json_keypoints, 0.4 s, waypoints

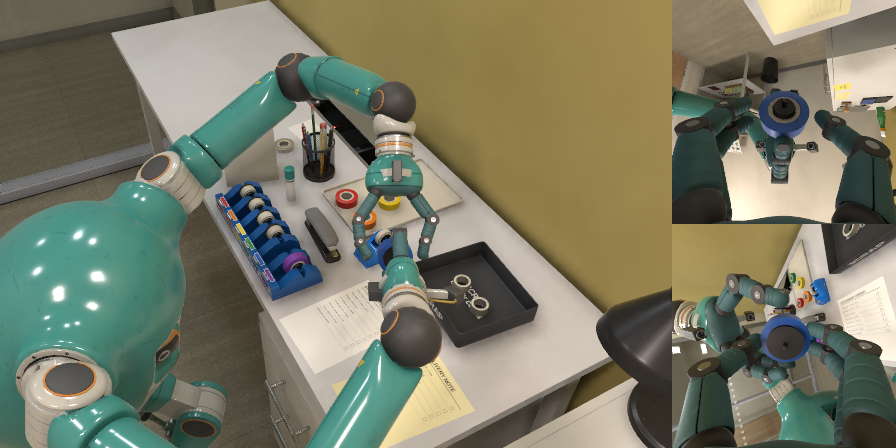R 536 28 296, -9 92 -37, 3 -37 -93, 46, tips 0 -31 145, 12 32 147, -12 32 147. L 534 43 298, 8 -77 -64, 99 13 -2, 69, tips 0 43 145, 12 -43 147, -12 -43 147. Base. Camera 522 -652 985, -8 73 -68, 99 11 0
{"right": {"points": [547.0, -82.6, 340.9, 534.8, 40.4, 326.8, 536.5, 16.0, 265.7], "thumb": [0.0, -31.3, 145.2], "index": [11.5, 31.5, 146.6], "middle": [-11.5, 31.6, 146.6]}, "left": {"points": [524.2, 134.7, 374.1, 578.3, 48.3, 296.6, 489.7, 37.1, 298.7], "thumb": [0.0, 43.5, 145.4], "index": [11.5, -42.9, 146.7], "middle": [-11.5, -42.9, 146.6]}, "base": [0.0, 0.0, 0.000]}

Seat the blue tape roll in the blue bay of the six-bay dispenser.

{"right": {"points": [546.8, -81.6, 342.8, 535.0, 38.3, 319.7, 536.3, 18.5, 272.6], "thumb": [0.0, -9.3, 138.5], "index": [11.5, 14.4, 142.6], "middle": [-11.5, 13.6, 141.7]}, "left": {"points": [529.5, 92.9, 405.9, 575.2, 43.6, 297.8, 490.9, 33.3, 300.2], "thumb": [0.0, 39.5, 145.4], "index": [11.5, -39.9, 146.7], "middle": [-11.5, -39.9, 146.6]}, "base": [-0.1, 0.2, 0.000]}
